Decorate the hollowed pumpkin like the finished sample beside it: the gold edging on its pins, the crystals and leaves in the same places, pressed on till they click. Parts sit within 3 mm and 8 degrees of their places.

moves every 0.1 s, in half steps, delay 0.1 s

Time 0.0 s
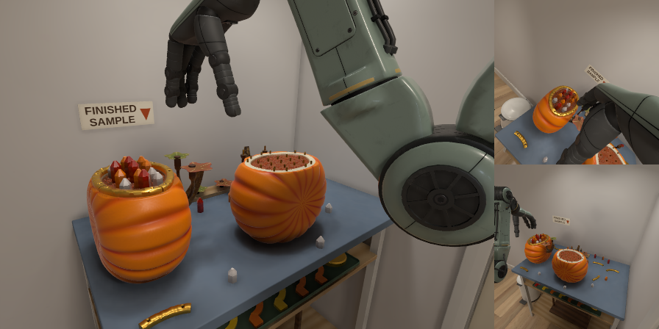C519 R480513357500600500427500568115t519487648i527625649m505626650r484626645e546526312

hold
Rm500498500
Ri497500500m500477498r500488501
Ri495500500m501448482r500451492
Ri493500499m502435455r502429465
Rm502452449r503439437
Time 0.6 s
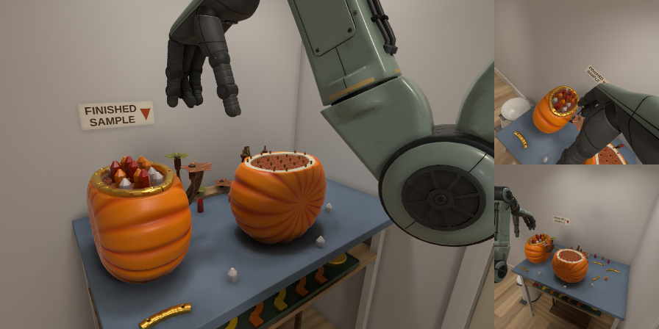C519 R480513357500600500427500568100t519487648i524624649m506587641r483594644e546526312

Rm502478463r503470444
Rm501495485r501494468
Rm501498492
Ri499500500m500500494
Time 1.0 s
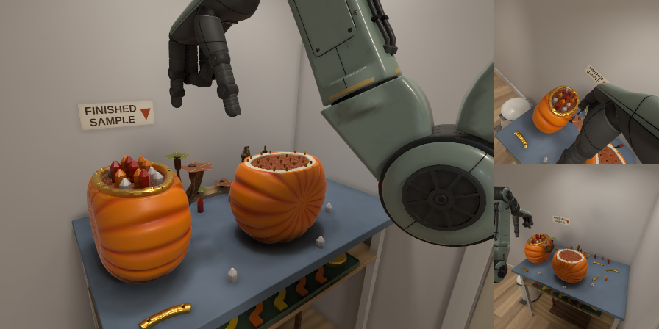C519 R480513357500600500427500568081t520487647i520621650m508553595r486548581e546526312

R500506487500492500500t500503501i500497500
R497516467500480500500t500507501i500494500
R496524451500468500500t500510501i500491500
R497526444500458500500t500511501i500491500
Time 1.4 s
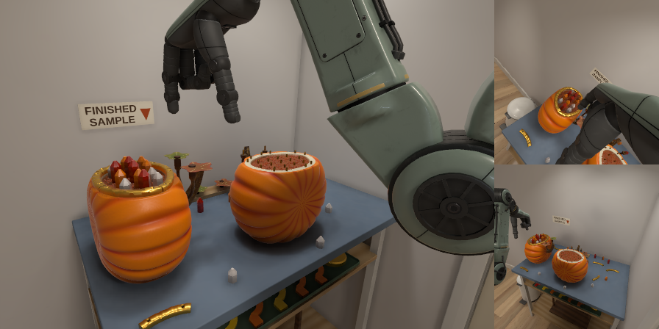C519 R480514354500600500422500563076t520490648i520617650m508553590r486548580e548527310

R496524446500454500500t500511500i500490500
R495524450499456502500t500511500i500489498
R495524453497466501500t500510500i500489492
R497520458498476499500t500508497i501489486
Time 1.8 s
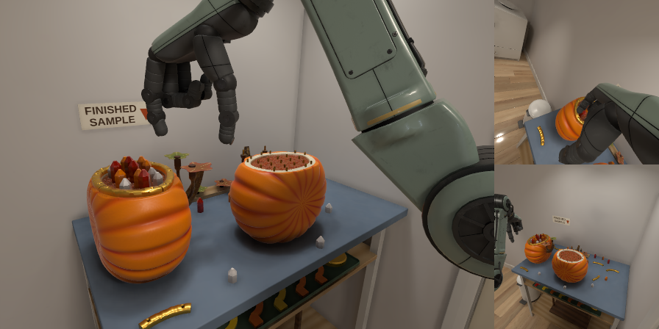C519 R479521341499600501405499531053t520506649i520602649m508553590r486548580e554530306

R498514470500486500500t500509491i502491483
Rt501510485i501497492
Rt502510483i501497494
Rt501505490i501497498
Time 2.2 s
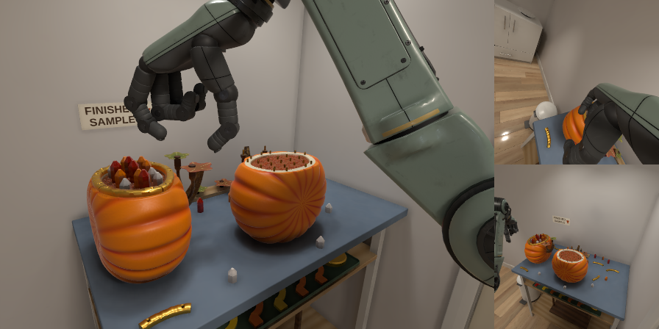C519 R479523335500600501403500523036t520517641i521591633m508553590r486548580e556531303

Rt501505493
Rt499502500i500498500m500500499r500500499
R501506498t500499500i500500499m500499500e500508500
R500522500t500501499e500522500
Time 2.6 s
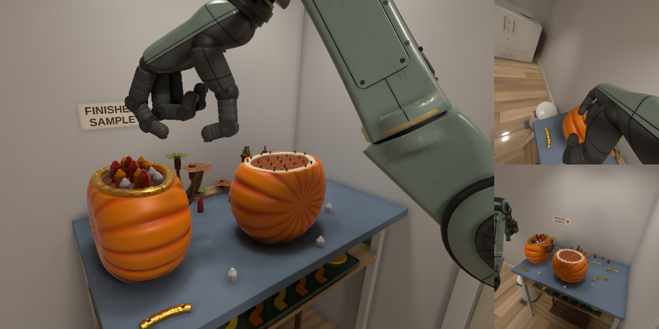C519 R479523336500600500403499523028t522524629i522588631m508553590r486548580e556531303

R500538500t500503500i500496499m500500499r500500499e500536500
R500548500t500507499i501492498m500500496r500500496e504544497
R500554500t501500499i500501500m500501500r500500501e507546495
R500548500e505544498
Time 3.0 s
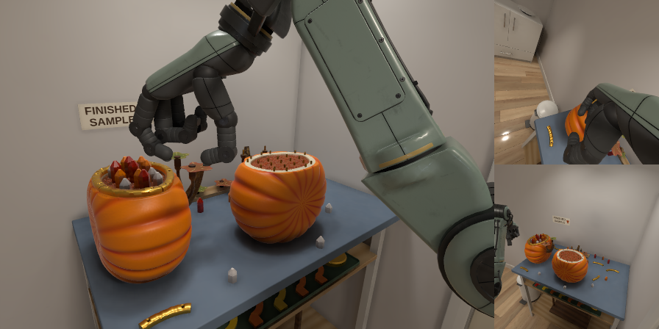C519 R479531336500600500403500523023t521526630i523584630m508552588r486549578e557538303

R500542500t500497499e500542500
R500534500m500500501e495540504
R500522500e489534508
R500508500
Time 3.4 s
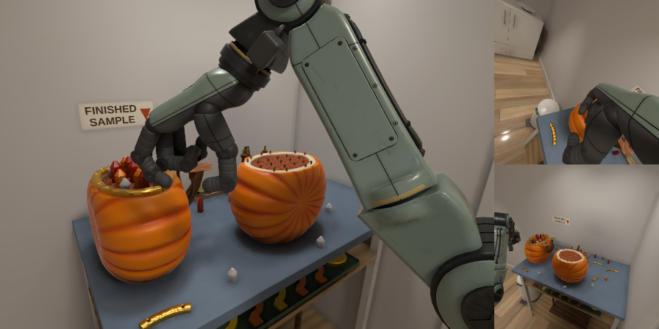C519 R479541336500600500403499523027t522525628i522588630m508553589r486548580e557548302

hold
hold
hold
hold
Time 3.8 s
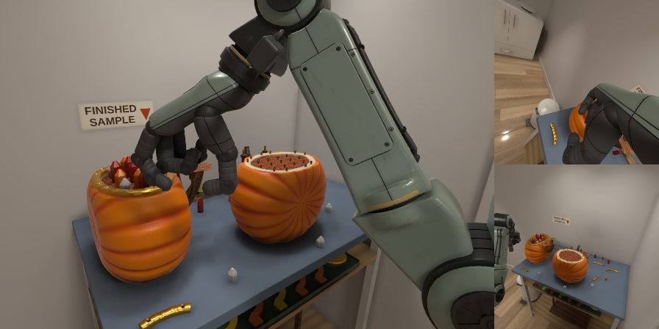C519 R479541336500600500403499523027t522525628i522588630m508553590r486548580e556550303

R491526504503488499500
R485552508506474501500
R482564509511458501500
R480566508514446503500
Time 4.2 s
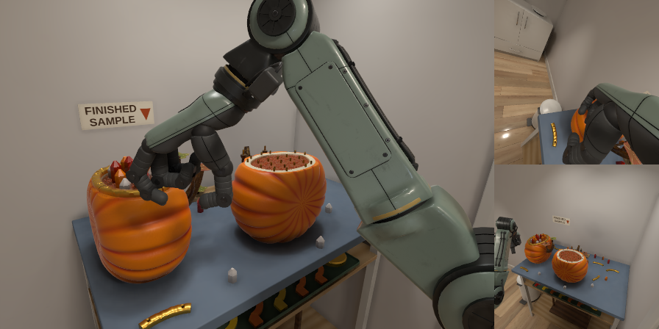C519 R477549337499600504400499510027t522525628i522588630m508553590r486548580e558550302

R480566508518440505500
R482564509517438507500
R485560508515438510500
R486558509514438512500
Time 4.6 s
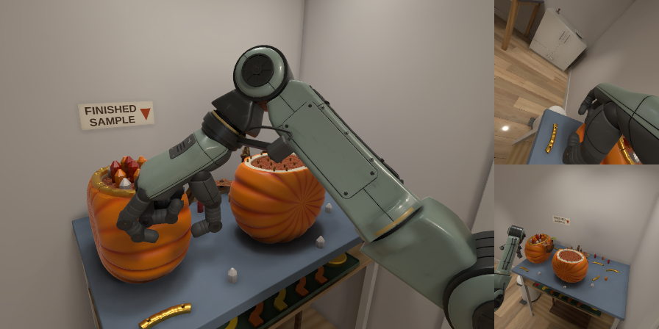C519 R472563339492599514407497464027t522525628i522588630m508553590r486549580e561551302

R486558509513438514500
R486558510513438514500
R486560510510440514500
R486558513508442515500
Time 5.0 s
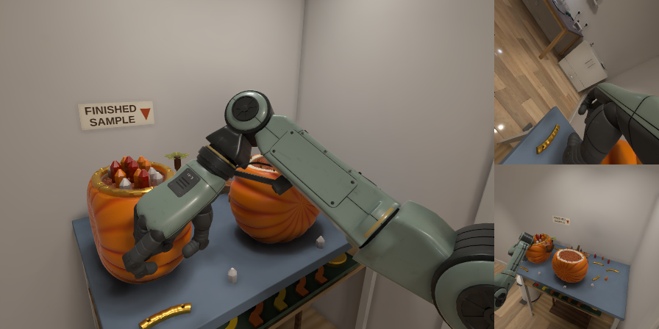C519 R468576341474595516434495425027t522525628i522588630m508553590r486549580e560551305

R487556511506448514500
R486552510505456512500
R486550510502466510500
R486546509501474507500
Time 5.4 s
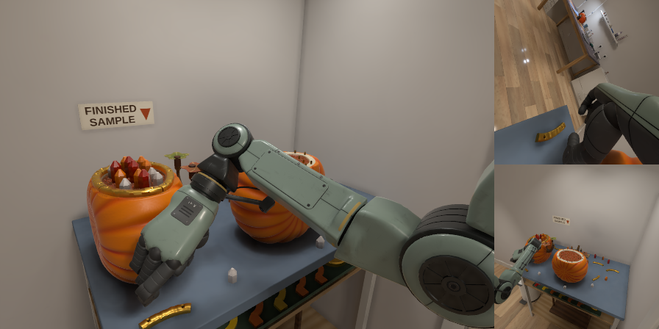C519 R464588343460591507466493406027t522525628i522588630m508553590r486549580e555548311

R489538508503484504500
R493528505
R496514503
hold
